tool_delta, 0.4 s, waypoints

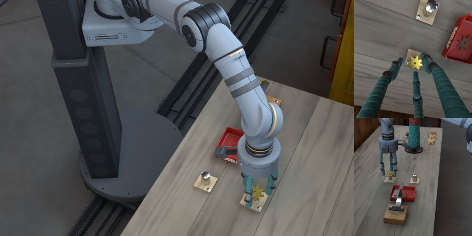R 129 1159 717, 0 100 1, -52 -1 85, 58. Base. Camera 1212, -5 76 64, 100 6 0

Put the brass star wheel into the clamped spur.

R501500510501500500500 B500500500
